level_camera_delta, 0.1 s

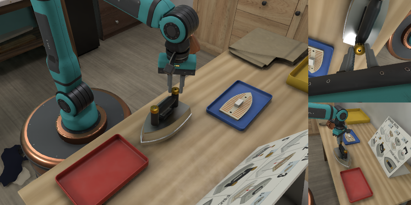R 65 547 664, 0 100 0, -99 0 11, 24. Camera 668, -1 68 74, 100 1 0

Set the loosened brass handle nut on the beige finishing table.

R500497499500421500488
